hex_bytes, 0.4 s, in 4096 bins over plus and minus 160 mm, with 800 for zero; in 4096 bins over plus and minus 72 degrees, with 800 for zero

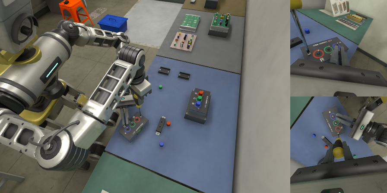R -50 499 346, 0 100 0, -66 0 75, 24. L -117 637 315, 12 33 -94, -99 0 -12, 6. Base. Camera 1382, -4 81 58, 100 4 0

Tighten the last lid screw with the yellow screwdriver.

7F57EA82D800800800FFF800800800800800800ED6800800800
